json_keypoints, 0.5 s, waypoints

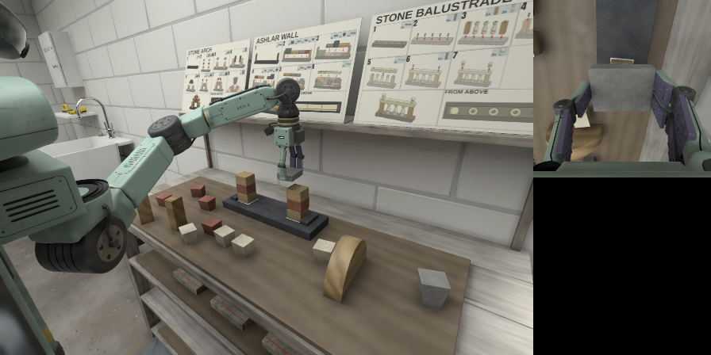R 772 -99 205, 1 1 -100, 100 7 1, 69. Base. Camera 136 -551 498, 70 61 -37, 63 -77 -7
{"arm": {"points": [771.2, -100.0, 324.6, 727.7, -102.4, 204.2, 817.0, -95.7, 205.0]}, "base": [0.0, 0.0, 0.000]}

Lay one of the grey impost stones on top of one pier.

{"arm": {"points": [774.2, -127.1, 315.0, 733.2, -126.7, 194.7, 816.8, -127.6, 195.3]}, "base": [0.3, -0.1, -0.001]}
